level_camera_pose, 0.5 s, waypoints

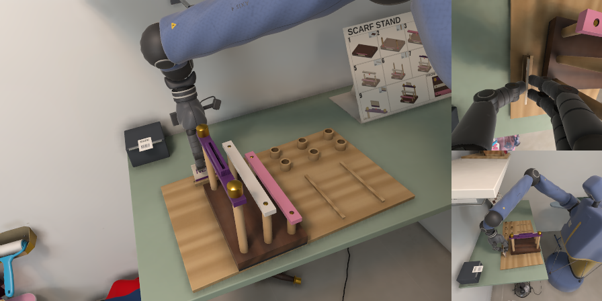R -129 536 643, 9 97 -22, 35 -23 -91, 0, tips 0 -12 176, 15 10 178, -15 10 178. Base. Camera 607, -8 62 78, 99 12 0
R468634411509597478535477409000t500500500i500500500m500500500 B500500500

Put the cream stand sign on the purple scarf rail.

R468630411509597478535477409000t500510495i500492497m500491496
